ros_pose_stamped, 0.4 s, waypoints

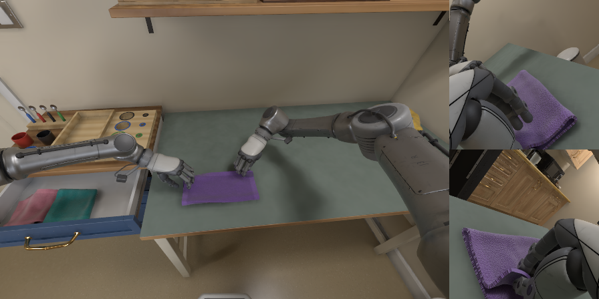R 584 -76 812, -15 26 -95, -73 62 28, 0, tips 19 50 131, 23 62 136, 6 60 134, -11 55 131. L 517 156 820, -2 -28 -96, 5 96 -28, 33, tips 15 -26 134, 25 -76 135, 6 -76 136, -12 -76 131. Base. Head 0 46. Camera 137 1 1402, 69 0 -72, 0 -100 0
right_pose: {position: {x: 0.5839, y: -0.0763, z: 0.8121}, orientation: {x: 0.409, y: -0.900, z: -0.149, w: 0.016}}
right_gripper: {position: 0.0000}
right_thumb: {thumb_x: 0.0187, thumb_y: 0.0500, thumb_z: 0.1315}
right_index: {index_x: 0.0231, index_y: 0.0615, index_z: 0.1358}
right_middle: {middle_x: 0.0057, middle_y: 0.0598, middle_z: 0.1345}
right_ring: {ring_x: -0.0112, ring_y: 0.0547, ring_z: 0.1313}
left_pose: {position: {x: 0.5168, y: 0.1559, z: 0.8198}, orientation: {x: -0.028, y: -0.989, z: 0.142, w: 0.004}}
left_gripper: {position: 0.0334}
left_thumb: {thumb_x: 0.0146, thumb_y: -0.0262, thumb_z: 0.1340}
left_index: {index_x: 0.0247, index_y: -0.0759, index_z: 0.1354}
left_middle: {middle_x: 0.0063, middle_y: -0.0757, middle_z: 0.1355}
left_ring: {ring_x: -0.0115, ring_y: -0.0762, ring_z: 0.1311}
base: {forward: 0.0000, left: 0.0000, turn_left: 0.000}
head: {pan: 0.001, tilt: 0.801}

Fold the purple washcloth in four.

right_pose: {position: {x: 0.5841, y: -0.0768, z: 0.8119}, orientation: {x: 0.410, y: -0.899, z: -0.154, w: 0.017}}
right_thumb: {thumb_x: 0.0217, thumb_y: 0.0790, thumb_z: 0.1145}
right_index: {index_x: 0.0212, index_y: 0.0378, index_z: 0.1247}
right_middle: {middle_x: 0.0061, middle_y: 0.0496, middle_z: 0.1293}
right_ring: {ring_x: -0.0113, ring_y: 0.0548, ring_z: 0.1313}
left_pose: {position: {x: 0.5160, y: 0.1454, z: 0.8062}, orientation: {x: -0.027, y: -0.989, z: 0.144, w: 0.004}}
left_gripper: {position: 0.0336}
left_thumb: {thumb_x: 0.0148, thumb_y: -0.0252, thumb_z: 0.1337}
left_index: {index_x: 0.0247, index_y: -0.0749, index_z: 0.1354}
left_middle: {middle_x: 0.0063, middle_y: -0.0753, middle_z: 0.1344}
left_ring: {ring_x: -0.0115, ring_y: -0.0761, ring_z: 0.1312}
base: {forward: 0.0003, left: 0.0001, turn_left: 0.000}
head: {pan: 0.006, tilt: 0.793}
